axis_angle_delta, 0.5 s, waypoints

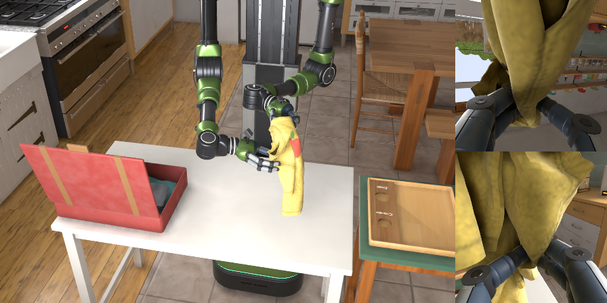R 592 125 321, 37 92 -14, 93 -37 0, 0, tips 0 -6 145, 12 3 147, -12 3 146. L 551 150 444, 94 34 4, -34 94 0, 0, tips 0 7 146, 12 -6 147, -12 -6 147. Base. Camera 1862 276 1232, -81 -20 -56, -23 97 -1

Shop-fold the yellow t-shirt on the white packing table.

right position: -0.1 -2.0 0.8; rotation: -0.74 -0.64 -0.19 7.3; thumb: 0.0 3.0 -2.0; index: 0.0 -2.6 -1.5; middle: 0.0 -2.3 -1.3
left position: 0.3 0.1 0.1; rotation: 0.86 0.45 -0.24 9.9; thumb: 0.0 -3.3 -2.1; index: 0.0 2.7 -1.5; middle: 0.0 2.6 -1.5
base: 0.0 0.0 0.0
